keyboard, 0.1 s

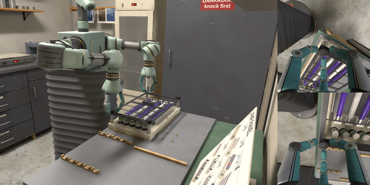R -123 394 962, -5 100 0, 61 3 -79, 36, tips 0 -26 146, 23 13 147, -23 13 146. L 64 394 1286, -1 100 0, 86 1 51, 36, tips 0 26 147, 23 -13 146, -23 -14 147. Base. Camera 1359, 1 30 95, 100 -2 0

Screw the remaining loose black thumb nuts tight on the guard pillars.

R> q13 x1 L> q12 x1
